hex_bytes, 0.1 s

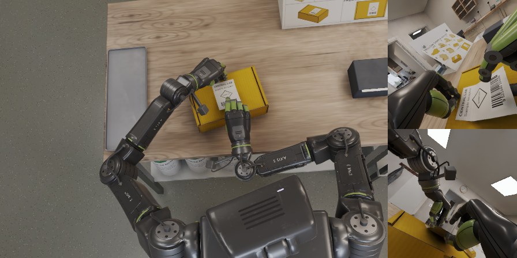R -8 1203 490, -12 47 88, -6 -88 47, 11, tips 14 28 124, 15 64 125, 7 43 74, -10 40 66, -21 39 60. L -30 1230 601, 30 91 28, -69 42 -60, 0, tips 16 -44 120, 25 -51 126, 4 -49 124, -10 -42 58, -22 -41 52. Base. Camera 2179, -9 94 32, 100 10 0

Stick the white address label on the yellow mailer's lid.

7078297B8800800800E4E800800800800800800800800800800800800800800800800800800800800800FFF80B7877B07EF8447DF7FA8377D67F47F67EF8087FB7EA800800800
